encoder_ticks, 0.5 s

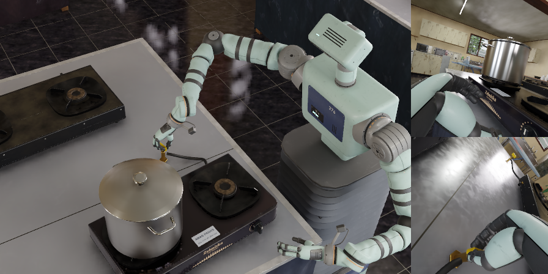R joints 75 75 -83 102 71 -65 89, 554 -334 80, -8 -4 -100, 97 -22 -7, 4, tips 10 30 104, 15 44 102, 4 50 104. L joints -4 30 14 114 114 -56 13, 430 264 122, 21 -90 -38, -95 -10 -31, 55, tips 13 -6 105, 18 -73 105, 3 -73 105. Torso joints 224. Camera 1173 994 1524, -37 -62 -69, -86 50 1
2900,2906,1109,3204,2854,1304,3063,4,10,30,104,15,44,102,4,50,104,1998,2385,2212,3342,3343,1414,2201,55,13,-6,105,18,-73,105,3,-73,105,224

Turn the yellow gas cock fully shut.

2913,2879,1105,3177,2883,1204,3279,0,17,60,88,17,33,97,4,40,100,1999,2384,2211,3342,3341,1415,2202,55,13,-6,105,18,-74,105,3,-72,105,224
